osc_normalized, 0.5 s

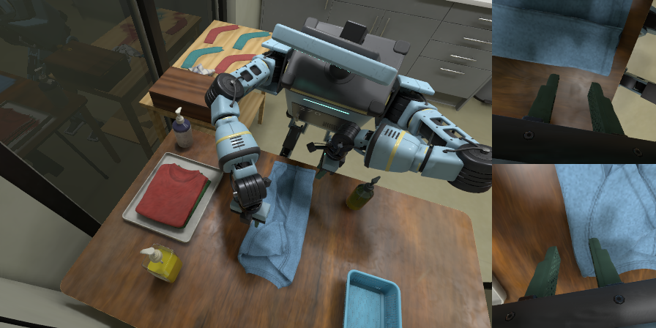R 629 -82 99, 0 6 -100, -6 100 6, 36. L 336 72 103, 1 -11 -99, -99 -12 0, 36. Base. Camera 924 11 871, -53 -22 -82, -43 90 4

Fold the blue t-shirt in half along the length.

[0.000, 0.000, 0.000, 0.000, 0.000, 0.000, 0.34, 0.000, 0.000, 0.000, 0.000, 0.000, 0.000, 0.34, 0.315, 0.051, 0.000]
